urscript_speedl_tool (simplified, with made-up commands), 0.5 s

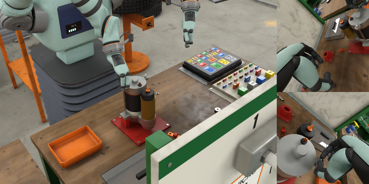R -69 614 850, 0 100 0, 34 0 -94, 1, tips 15 29 91, 16 47 92, 5 37 59. L 150 542 996, 0 100 0, 3 0 100, 15, tips 14 -20 91, 14 -59 92, 6 -37 62. Base. Camera 795, -2 60 80, 100 3 0

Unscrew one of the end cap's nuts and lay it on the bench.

right: speedl(in_tool([0.004, 0.000, 0.000, 0.01, 0.01, -2.00]), a=5)
right: rq_move(255)
right: set_thumb([0.000, 0.003, -0.002])
right: set_index([0.000, -0.004, -0.002])
right: set_middle([0.000, 0.000, -0.006])
left: speedl(in_tool([0.001, -0.001, 0.000, 0.00, 0.00, 0.00]), a=5)
left: rq_move(205)
left: set_thumb([0.000, 0.000, 0.000])
left: set_index([0.000, 0.000, 0.000])
left: set_middle([0.000, 0.000, 0.000])
set_base([0.000, 0.000, 0.000])
